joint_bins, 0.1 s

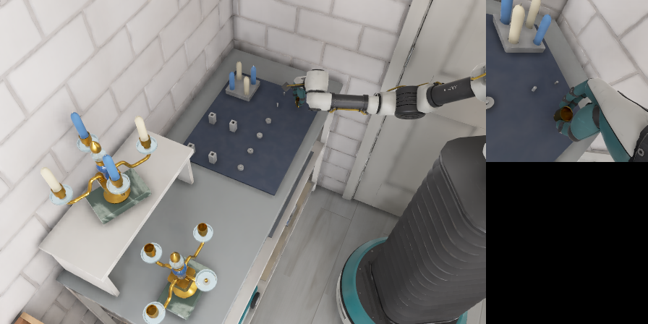R joints 21 29 67 -9 -82 77, 452 -568 68, 0 0 -100, 8 -100 0, 22, tips 15 27 124, 24 62 126, 7 64 125, -10 40 61, -21 40 55. Torso joints 458. Base. Camera 775 549 1272, -5 -57 -82, -99 10 -1

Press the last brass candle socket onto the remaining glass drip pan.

130 129 140 131 118 119 17 128 129 128 128 128 128 127 127 128 128 128 128 128 128 127 128 128 128 128
